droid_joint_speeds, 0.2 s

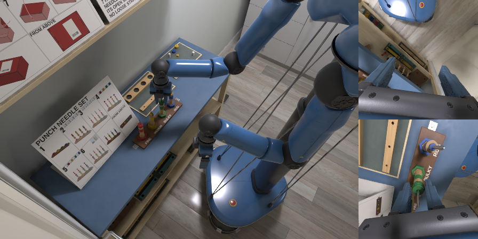R joints -10 17 82 0 -99 -74, 534 -140 134, 0 0 -100, -99 11 0, 30. L joints -11 -10 123 0 -113 11, 353 161 183, 0 0 -100, 0 100 0, 94. Torso joints 836. Base. Camera 472 628 1143, -2 -55 -84, -100 -1 3

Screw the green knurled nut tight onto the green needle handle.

[0.00, 0.00, 0.01, 0.01, -0.01, -2.10, 0.68, 0.00, 0.00, 0.00, 0.00, 0.00, 0.00, 0.00, 0.000, 0.000, 0.000, 0.00]
